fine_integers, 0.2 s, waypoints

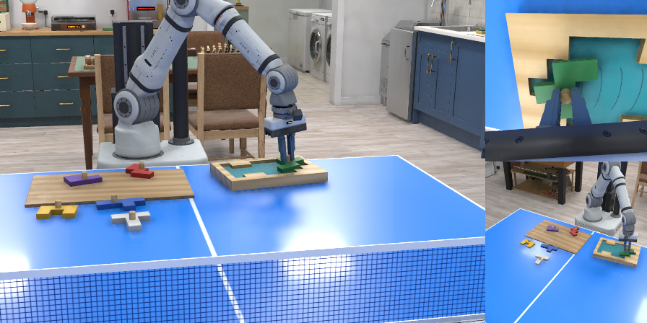R 404 414 74, -6 10 -99, 28 -95 -11, 13. Camera 2318 -30 581, -95 16 -26, 16 99 0
40395,41379,7398,-30028,-4353,694,1341

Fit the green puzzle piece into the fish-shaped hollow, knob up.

40368,41624,8978,-30222,-4112,577,27
